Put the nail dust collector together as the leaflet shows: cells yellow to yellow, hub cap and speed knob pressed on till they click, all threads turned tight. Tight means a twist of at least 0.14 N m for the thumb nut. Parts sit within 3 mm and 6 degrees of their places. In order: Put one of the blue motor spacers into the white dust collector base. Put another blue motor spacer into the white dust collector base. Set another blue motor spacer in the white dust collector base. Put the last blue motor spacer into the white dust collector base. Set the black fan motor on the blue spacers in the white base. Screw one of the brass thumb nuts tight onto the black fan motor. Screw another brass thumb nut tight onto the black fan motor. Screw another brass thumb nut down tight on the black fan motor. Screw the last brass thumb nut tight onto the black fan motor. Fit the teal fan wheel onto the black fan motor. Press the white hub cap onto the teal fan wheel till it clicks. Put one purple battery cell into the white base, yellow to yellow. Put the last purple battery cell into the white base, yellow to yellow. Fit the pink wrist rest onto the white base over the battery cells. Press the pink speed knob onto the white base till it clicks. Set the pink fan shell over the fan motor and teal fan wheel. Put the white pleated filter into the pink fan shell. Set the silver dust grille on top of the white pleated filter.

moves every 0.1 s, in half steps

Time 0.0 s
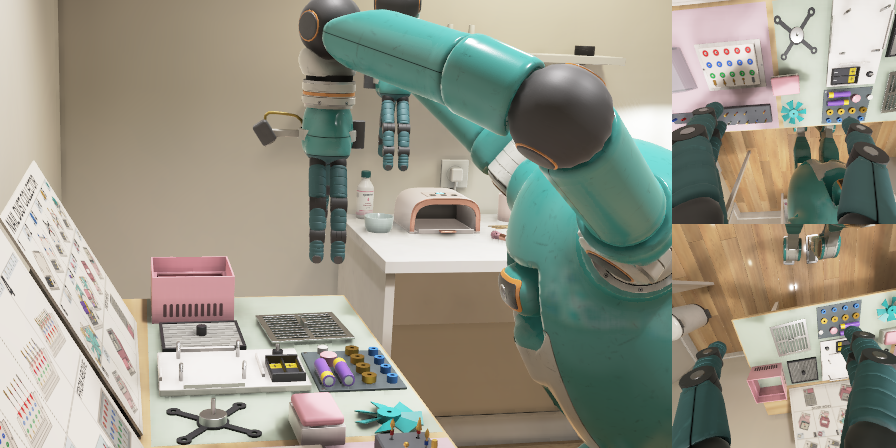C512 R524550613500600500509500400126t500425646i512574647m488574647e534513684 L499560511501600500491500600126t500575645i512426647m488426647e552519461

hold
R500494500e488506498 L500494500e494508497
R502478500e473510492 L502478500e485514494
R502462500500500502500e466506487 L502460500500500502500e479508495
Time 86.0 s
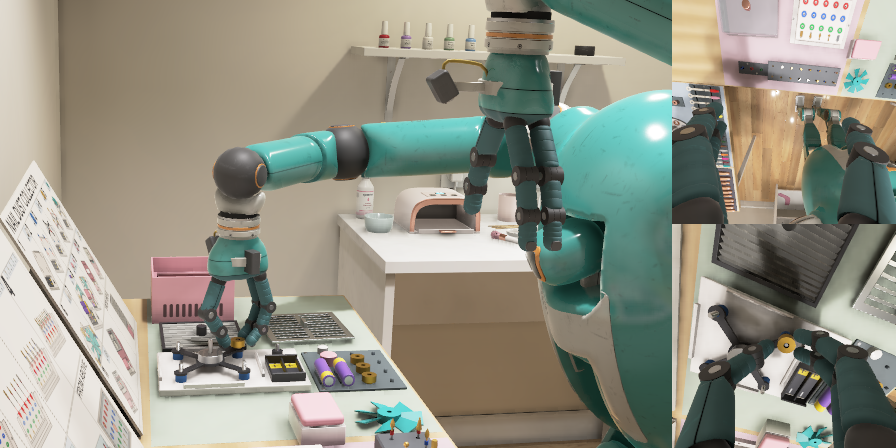C512 R470611564500600500576500565021t500481645i512519646m488518647e505552631 L541542459501600501474500597126t500575645i512426647m488426647e597513420

R500502500500482500500
hold
hold
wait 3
R500502500
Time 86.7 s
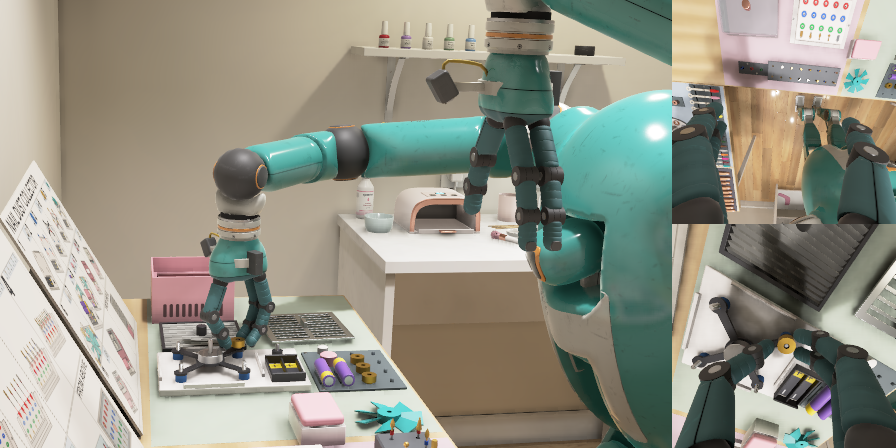C512 R470611564500600500570500571021t500481645i512519646m488518647e505552631 L541542459501600501474500597126t500575645i512426647m488426647e597513420

hold
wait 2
Rt500504500i500495500m500495500
R502500500500502500500
R500500500500504500500t500504500m500495500
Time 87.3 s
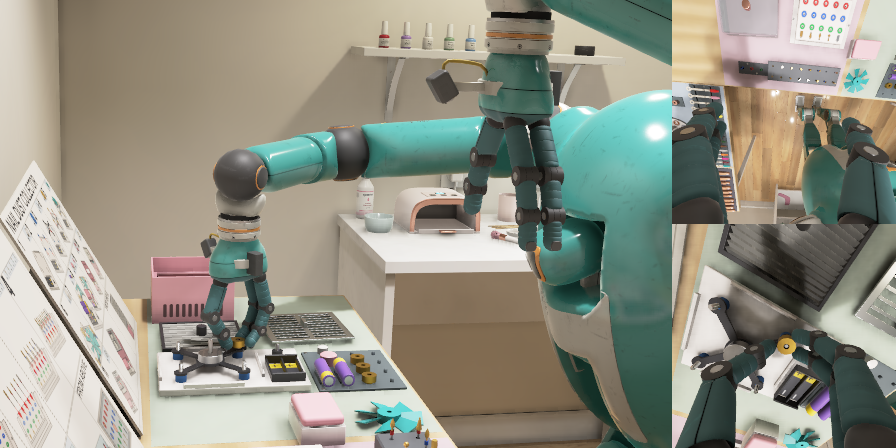C512 R470611564500600500571500571015t500483645i512516647m488515647e505552631 L541542459501600501474500597126t500575645i512426647m488426647e597513420

R500500500500512500500t500501499i500499499m500499499
R500500500500548500500t500506498i500496498m500496498
R498500502500584502500t500509496i500493497m500493497
R498500502500602502500t500510496i500493497m500492497e500502502
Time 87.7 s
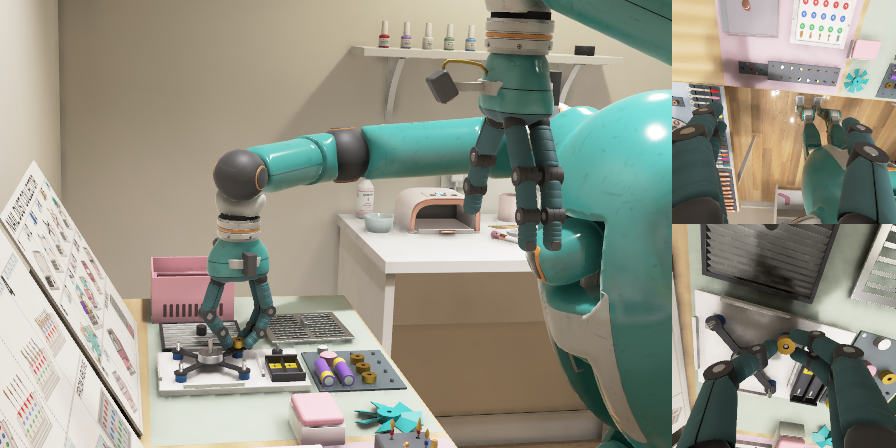C512 R470611565500600500586500551012t500485645i512514646m488514646e506553631 L541542459501600501474500597126t500575645i512426647m488426647e597513420

R500500502500606500500t500510496i500492497m500491497
R500498502498606500500t500511495i500491497m500490496
R500498502498606500500t500513494i500490496m500490496
R502498502500606502500m500490496
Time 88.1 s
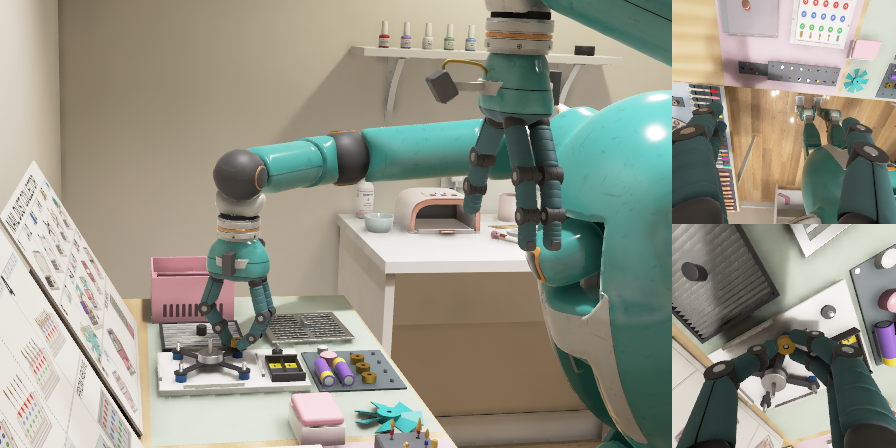C512 R470611565500600500597500476010t500486644i512513646m488513646e506554632 L541542459501600501474500597126t500575645i512426647m488426647e597513420

R502498502500606502500t500514494i500489496m500489496e500502502
R502498502500606500500
R502498502498606500500
R502498502500606500500
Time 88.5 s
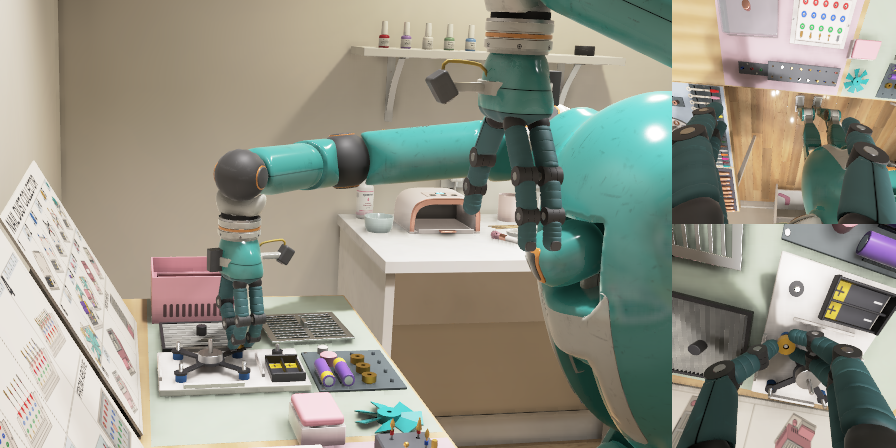C512 R470611565500600500543500410009t500486644i512513646m488512646e506556632 L541542459501600501474500597126t500575645i512426647m488426647e597514420

R504500500500606500500
R504500500500608502500t500512495i500491497m500490496e502504500
R504498500500606502500
R504498500498606500500
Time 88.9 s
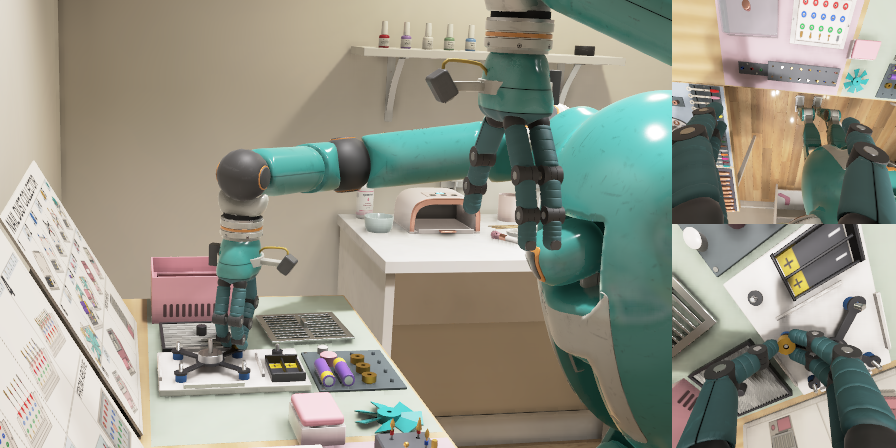C512 R471611566500600500466500406010t500486644i512513646m488512646e506557632 L541542459501600501474500597126t500575645i512426647m488426647e597513420

R504500498498606500500t500512495m500491496
R502500498500606502500t500511495i500492497
R502498498500606502500
R502498496500606500500e500506496
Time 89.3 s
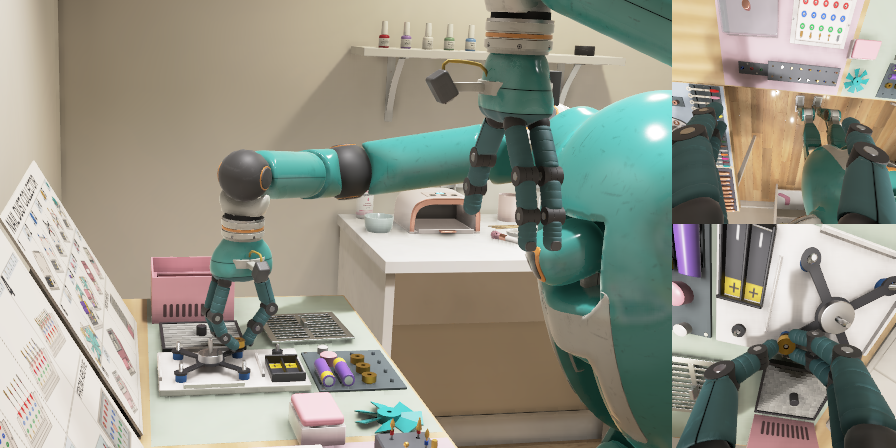C512 R471611565500600500414500450010t500486644i512513646m488512646e507560631 L541542459501600501474500597126t500575645i512426647m488426647e597513420

R502498496498606500500
R502498496498606502500
R500498496500606502500
R500498496500606500500
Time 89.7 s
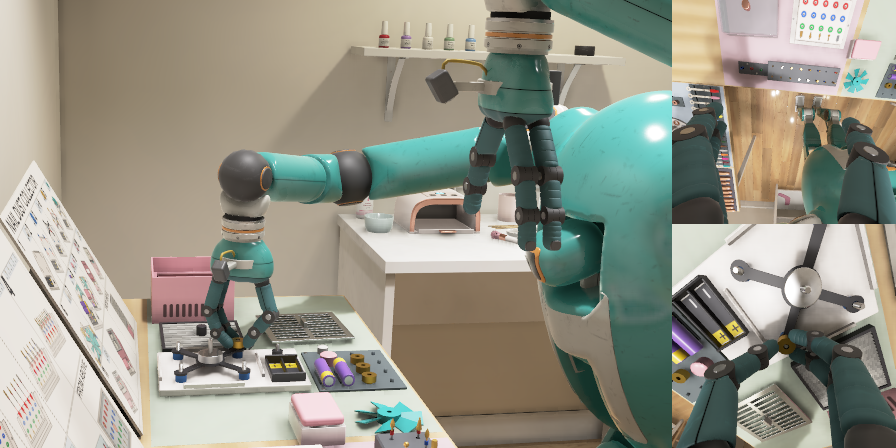C512 R471611565500600500406500535010t500486644i512513646m488513646e507563630 L541542459501600501474500597126t500575645i512426647m488426647e597513420

R500498498498606500500
R498498498500606502500e502508494
R498498498500606502500
R498498498500608502500
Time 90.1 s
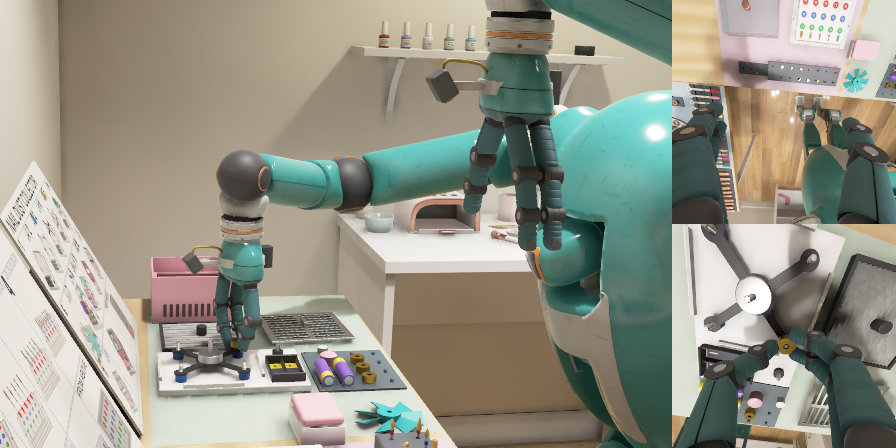C512 R471611564500600500459500591010t500486644i512513646m488513646e508565629 L541542459501600501474500597126t500575645i512426647m488426647e597513420

R498498500500600502500
R498498500500562500500
R500498500500522500500t500509496i500493497m500493497
R500498500t500507497i500495498m500494498
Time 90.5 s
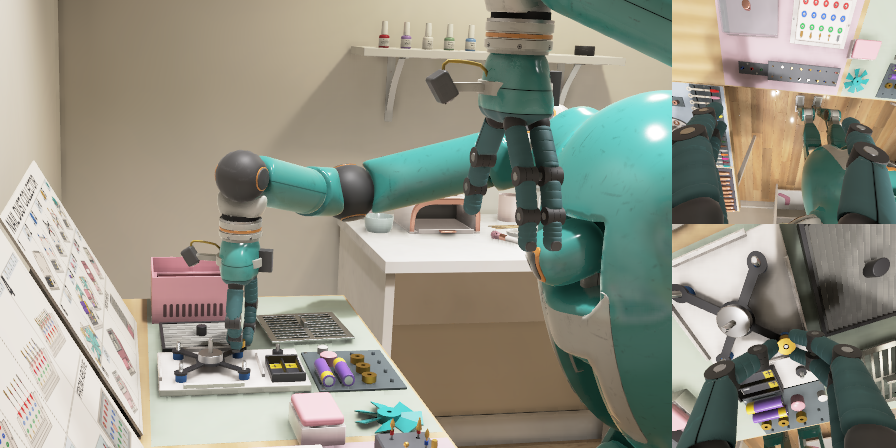C512 R471611564500600501506499600010t500486644i512513646m488513646e508568627 L541542459501600501474500597126t500575645i512426647m488426647e597513420

hold
Ri500494498
hold
Rt500504499i500497499m500497499
Rt500499500i500499500m500499500
R500498500500498500500t500499500i500502500m500501500
R500496500500494500500t500498500i500503500m500503500
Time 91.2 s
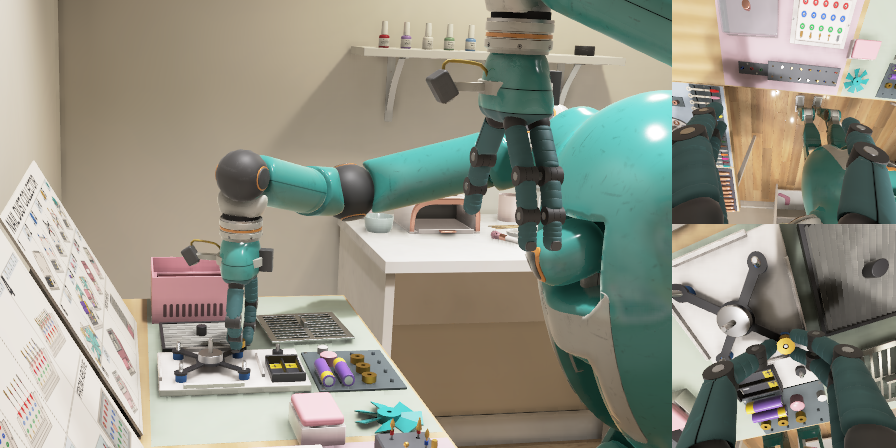C512 R471611564500600500505500600013t500484645i512514646m488514646e508568627 L541542459501600501474500597126t500575645i512426647m488426647e597513420

R500494500500470500500t500498500
R502496500500430500500
R502500500500400498500t500500499e497480508
R502502502502390498500
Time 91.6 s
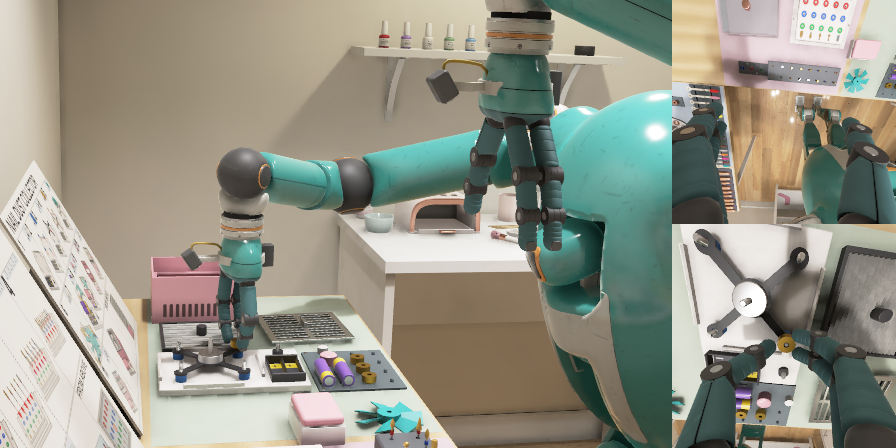C512 R471610564500600500451500587017t500483644i512517646m488516646e508565628 L541542459501600501474500597126t500575645i512426647m488426647e597513420

R500500502500390498500
R502500502500390498500t500499501i500501500m500501500
R502500502500390500500t500498501m500502500
R500500502500390500500
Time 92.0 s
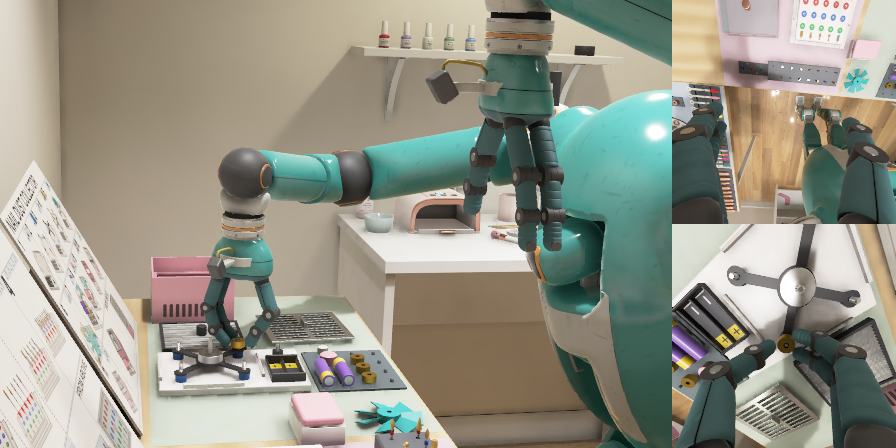C512 R471610565499600500403499524018t500482645i512518646m488517646e507562630 L541542459501600501474500597126t500575645i512426647m488426647e597513420

R500500502502390498500
R500500502502390498500e496482506
R498500502500390500500t500499500i500501500
R498500504500390498500
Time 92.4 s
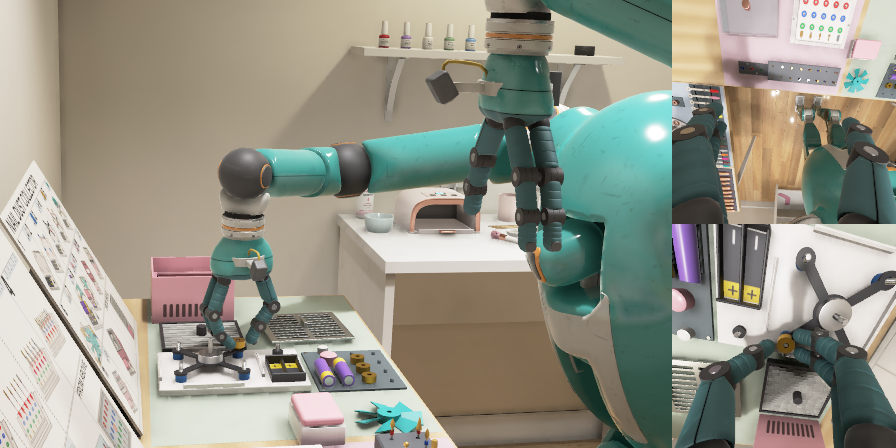C512 R471611565500600500416500445020t500481645i512518646m488518646e507559631 L541542459501600501474500597126t500575645i512426647m488426647e597513420

R498498502500390498500
R498500500500390500500
R498500500500390500500
R498500502502388498500
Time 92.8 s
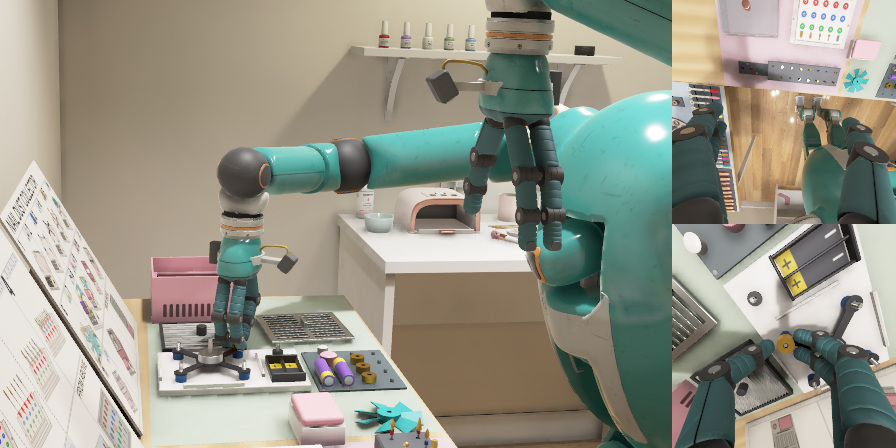C512 R471610565500600499473499404021t500481645i512519646m488518646e506557632 L541542459501600501474500597126t500575645i512426647m488426647e597513420

R498500502502388498500e498484500
R498500500500390500500
R498498498500390500500
R498502498502390498500
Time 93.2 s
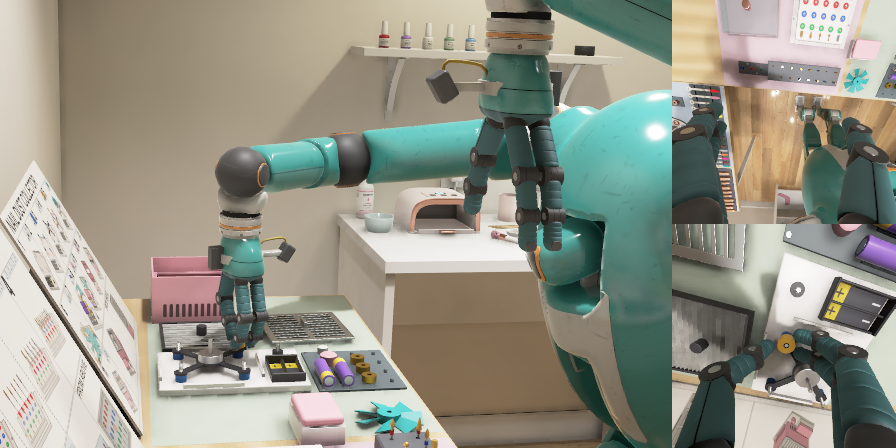C512 R470610565500600500561500421021t500481645i512519646m488518646e506555632 L541542459501600501474500597126t500575645i512426647m488426647e597513420

R498500498502390498500
R498500498500390500500
R500498498500390500500
R500500498500390500500e496488496
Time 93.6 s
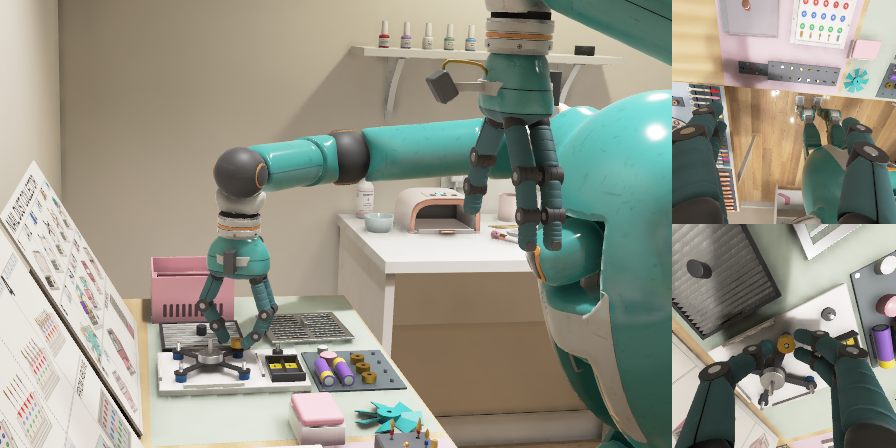C512 R470610565500600500600500490021t500481645i512519646m488518646e506554631 L541542459501600501474500597126t500575645i512426647m488426647e597513420

R500500496500390498500
R500500498500390498500
R502502498500404500500
R502504500500434500500
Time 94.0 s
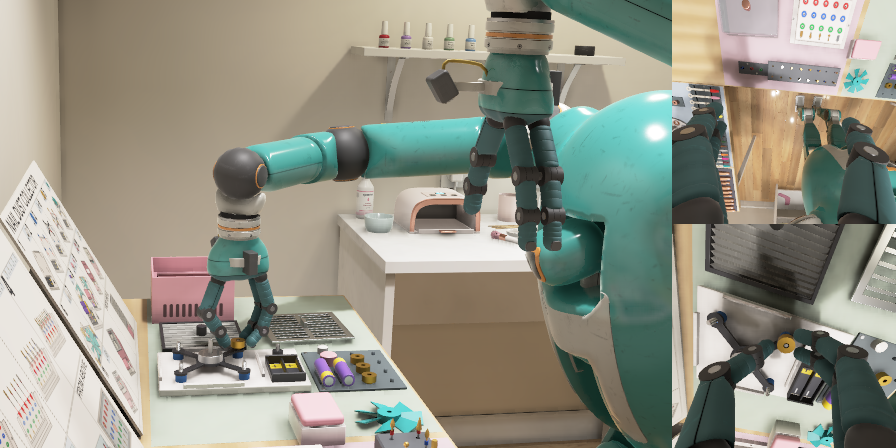C512 R470611564500600500580500560021t500481645i512519646m488518646e505552631 L541542459501600501474500597126t500575645i512426647m488426647e597513420

R500504500500460500500
R500502500500476500500
R500500500500488500500
R500500500
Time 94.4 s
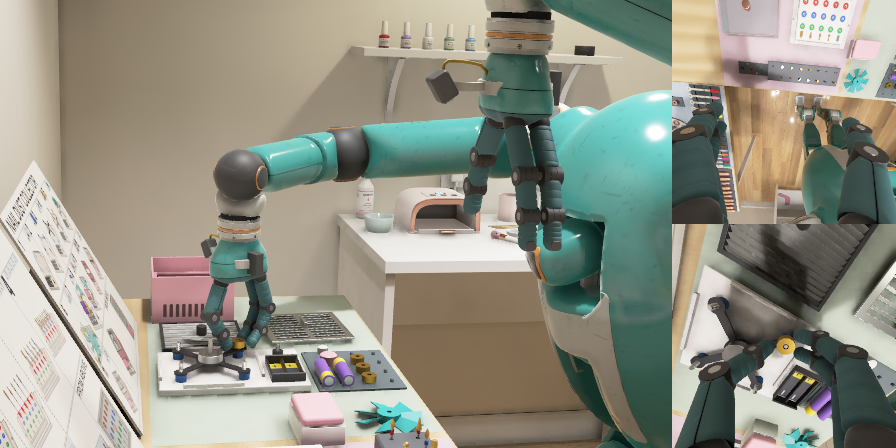C512 R470611565501600500570500571021t500481645i512519646m488518646e505552631 L541542459501600501474500597126t500575645i512426647m488426647e597513420

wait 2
Rt500504500i500495500m500495500
R500500500500502500500
R500500500500504500500
R500500500500512500500t500504500i500495500m500495500
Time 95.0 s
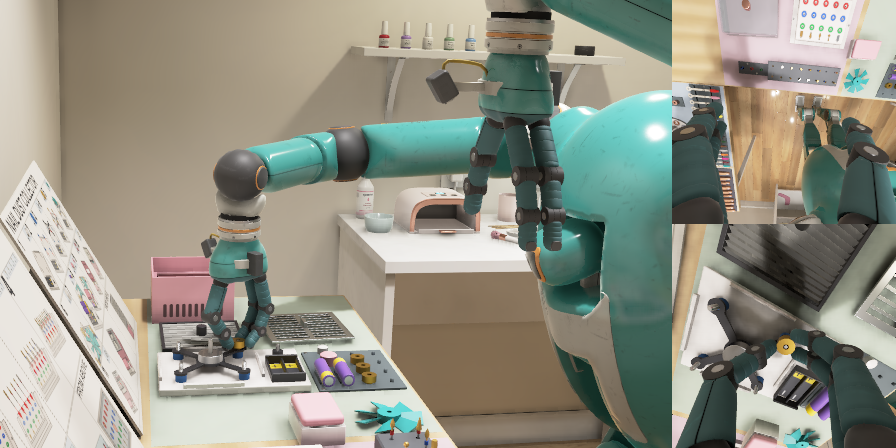C512 R470611565500600500571500570014t500484645i512515647m488515647e505552631 L541542459501600501474500597126t500575645i512426647m488426647e597513420

R500500500500546502500t500499500i500495500m500501500
R498500500500582502500t500504498i500497498m500496498e500500500
R498502502500598500500t500513494i500491495m500489495
R500500502500600500500t500518492i500488495m500484494
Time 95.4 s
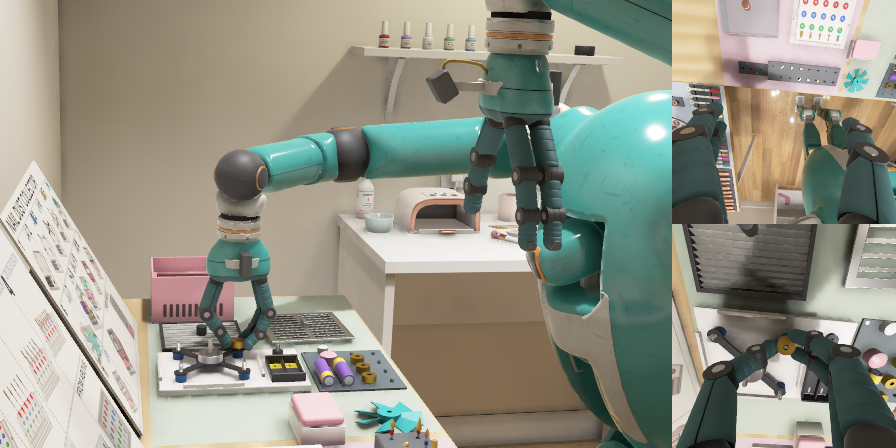C512 R470611565500600500596500527011t500485644i512512646m488514646e505553631 L541542459501600501474500597126t500575645i512426647m488426647e597513420

R500500502500600500500t500516493m500486494
R500500502498602502500i500489496
R500498502498602502500i500489495e500502502
R500498502500602500500t500516493i500488495m500486495
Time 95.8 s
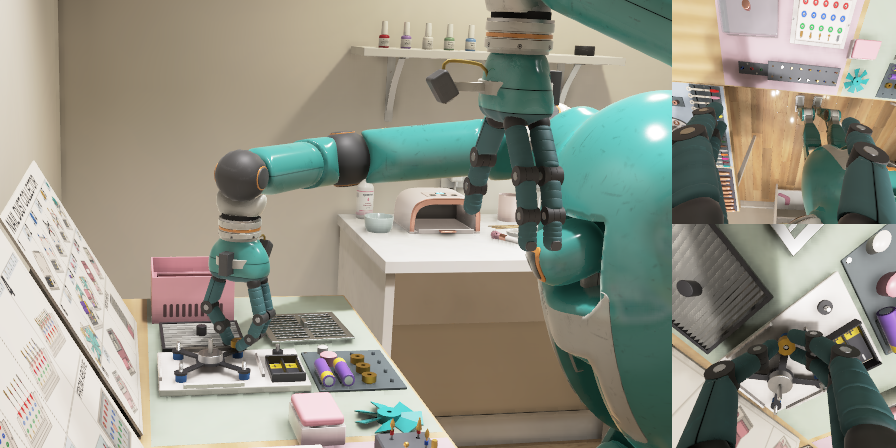C512 R470611565500600500589500454009t500486644i512512646m488513646e506554632 L541542459501600501474500597126t500575645i512426647m488426647e597513420

R500500500500600500500t500518491i500486494m500484493
R500500500500600502500t500519491
R502498500500602502500t500520490i500485493m500483492
R502500500498598500500t500519491i500487494m500483493
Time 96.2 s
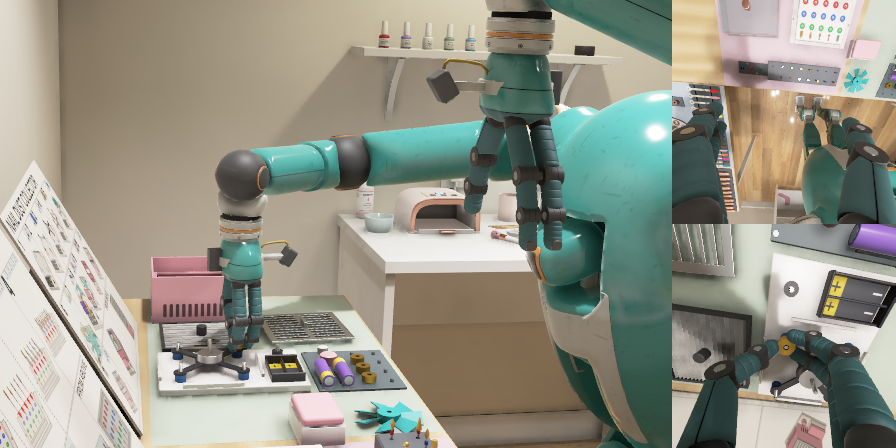C512 R471611566500600500533500406009t500486644i512511646m488513646e506556632 L541542459501600501474500597126t500575645i512426647m488426647e597513420

R500500500498574500500t500515493i500490496m500487495e500500502
R500498500500548500500t500516492i500489495m500486494
R500498500500536500500
R500500500500534500500t500517492i500488495m500485494
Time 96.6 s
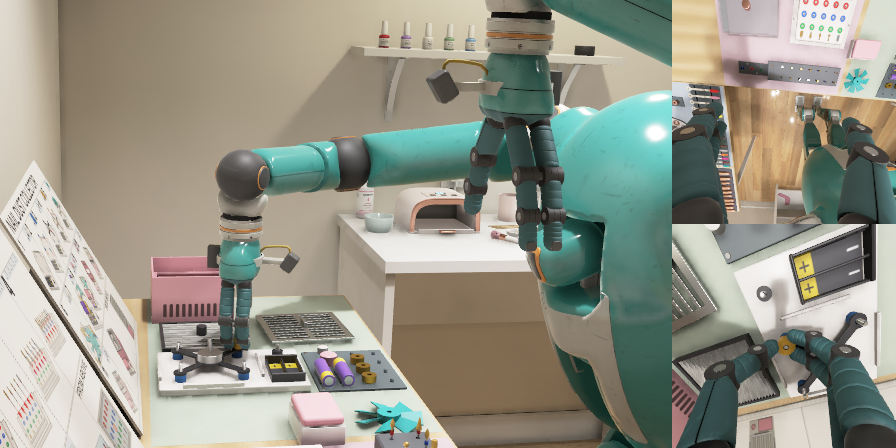C512 R471611565500600499491499400009t500486644i512511646m488513646e506557632 L541542459501600501474500597126t500575645i512426647m488426647e597513420

R500500500500534502500
R500498500500538502500t500518491i500487494m500484493
R500498500500560500500
R502500500500586500500
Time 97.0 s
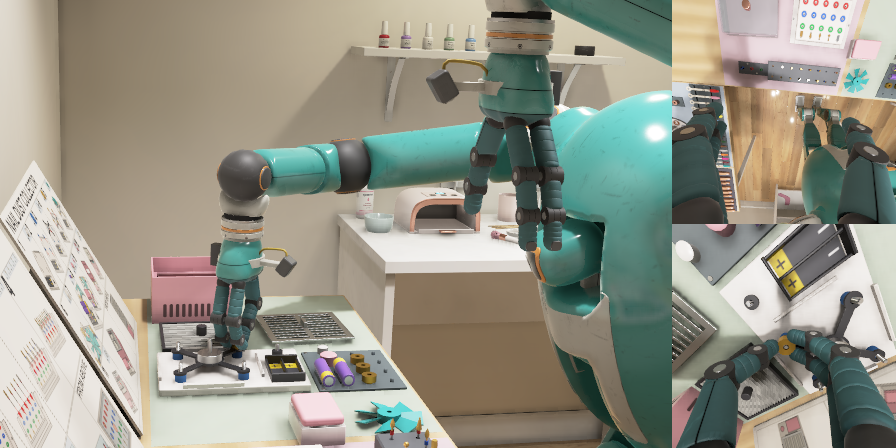C512 R471611565500600499458499409009t500486644i512511646m488513646e507558632 L541542459501600501474500597126t500575645i512426647m488426647e597513420

R502498500500598500500
R502498500500596500500
R500498500500578500500
R500498500500558502500e500500500
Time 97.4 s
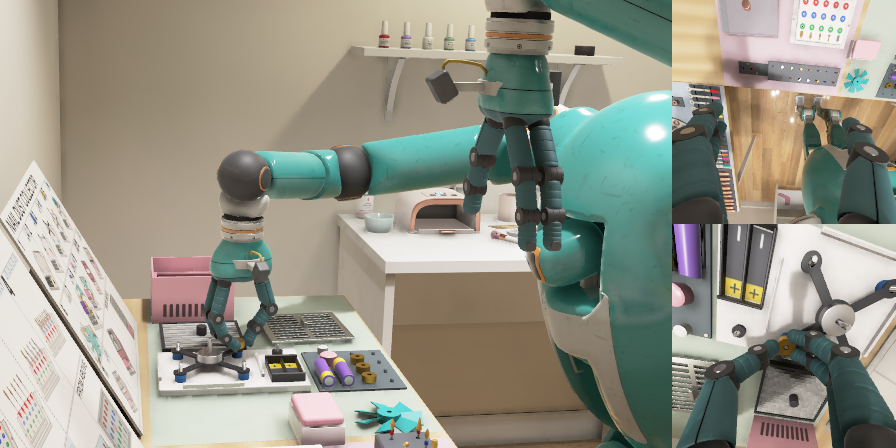C512 R471611565500600500411500454009t500486644i512511646m488513646e507561631 L541542459501600501474500597126t500575645i512426647m488426647e597513420

R500498500500546502500t500521489i500485493m500482492
R500498500500544500500t500522489i500484493m500481492
R502498500500544500500
R502498500500544500500
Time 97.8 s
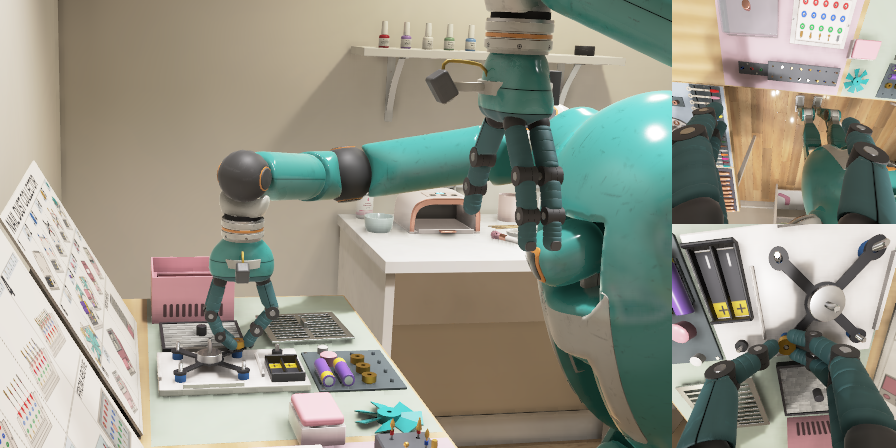C512 R471611565500600500401500483008t500487644i512511646m488513646e507561631 L541542459501600501474500597126t500575645i512426647m488426647e597513420

R500498500500544500500
R500498500500544500500
R500498500500544500500
R500498500500542500500
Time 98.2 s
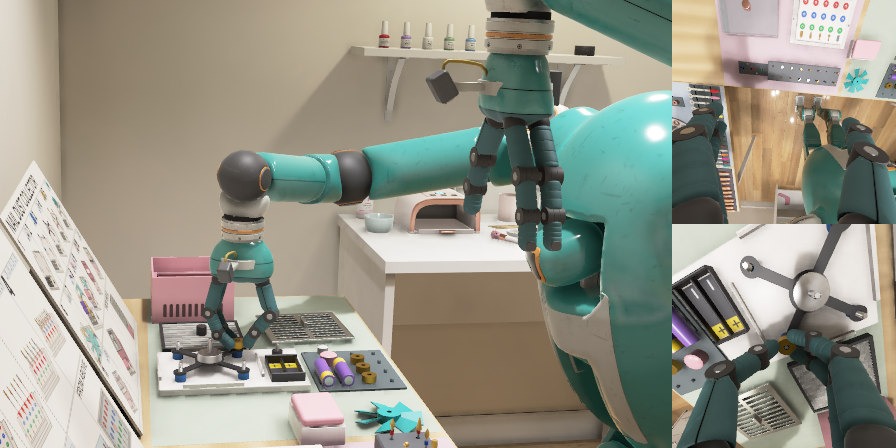C512 R471611565500600500401500515008t500487644i512511646m488513646e507562630 L541542459501600501474500597126t500575645i512426647m488426647e597513420

R500498500500532500500
R500498500500522500500
R500498500500516500500t500520489i500485493m500481491
R500498500500514502500
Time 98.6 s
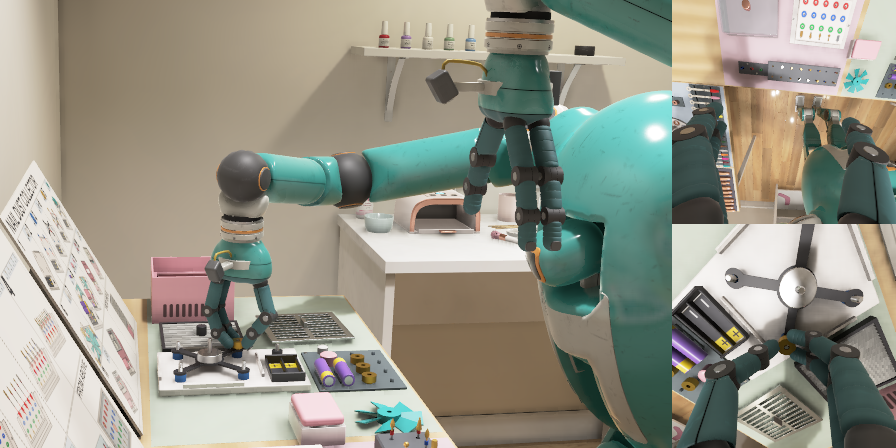C512 R471611565500600500407500537008t500487644i512511646m488513646e507563630 L541542459501600501474500597126t500575645i512426647m488426647e597513420

R500498500500514502500
R500498500498516500500e500494502
R500498500498516500500
R500498500500516500500
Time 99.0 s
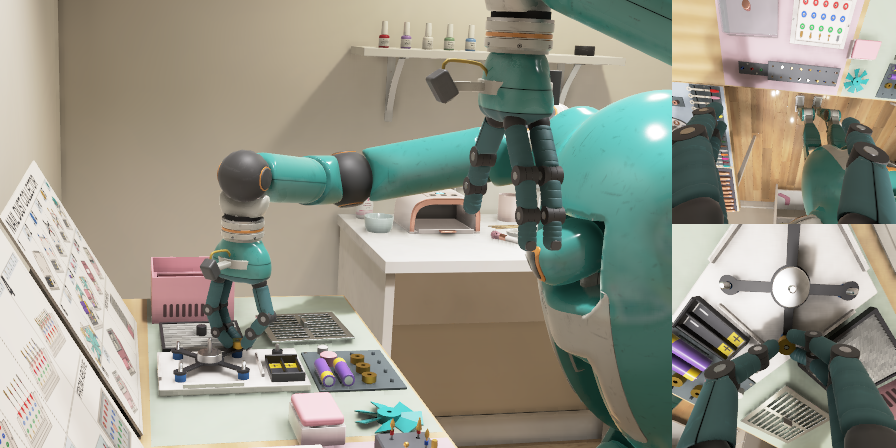C512 R471611565499600500412500547009t500487644i512511646m488513646e507563630 L541542459501600501474500597126t500575645i512426647m488426647e597513420

R500498500500516500500
R500498500500516500500
R502498500500514500500t500521489m500480490
R502498500500514500500
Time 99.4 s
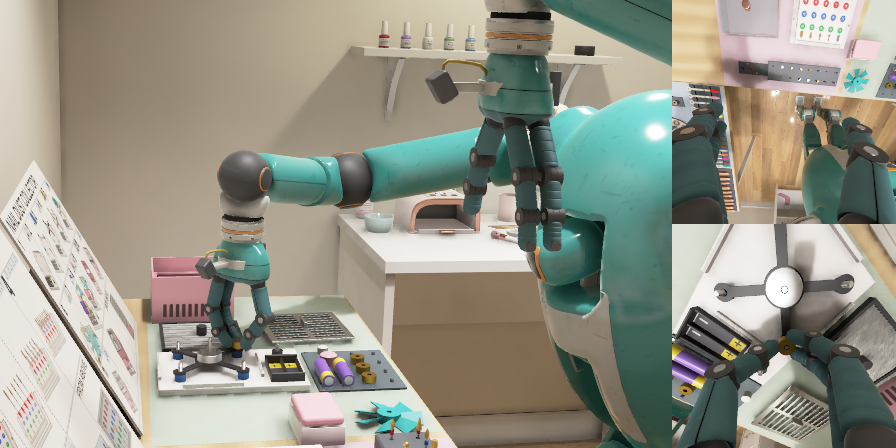C512 R471611565499600500417499556009t500487644i512511646m488514647e507563630 L541542459501600501474500597126t500575645i512426647m488426647e597513420

R500498500500516500500
R500498500500516500500
R500498500500516500500
R500498500500516500500
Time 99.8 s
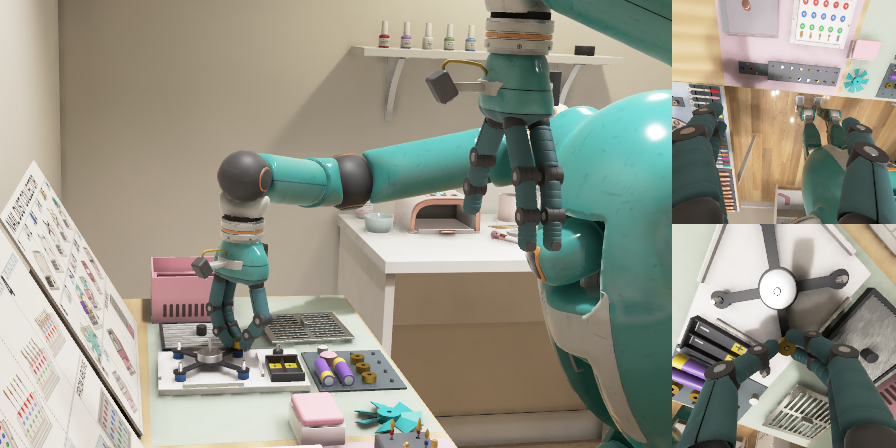C512 R471611564500600500424499565008t500487644i512510645m488515647e507564629 L541542459501600501474500597126t500575645i512426647m488426647e597513420

R500498500500516500500i500487494m500477489
R502498500500518500500
R502498500500526500500i500491496
R500498500498538500500
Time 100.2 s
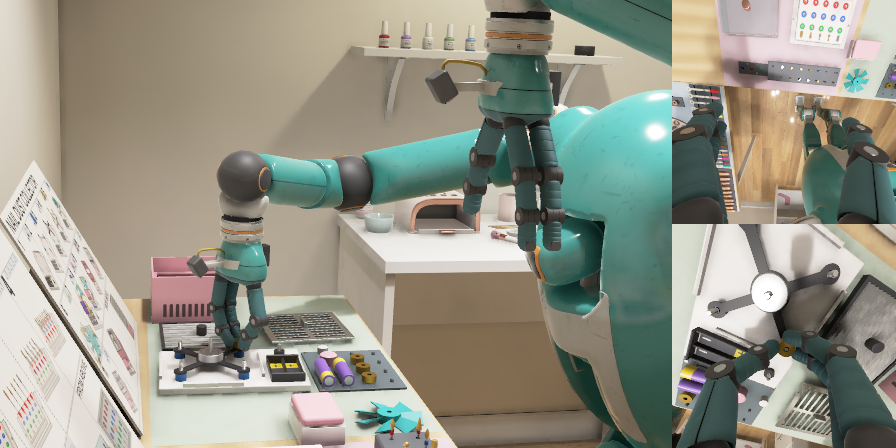C512 R471611565500600501432499574007t500487644i512507644m488515647e508565629 L541542459501600501474500597126t500575645i512426647m488426647e597513420

R500498500498544500500
R500498500500544500500i500494497m500475488
R500498498500544500500
R500498500500542502500
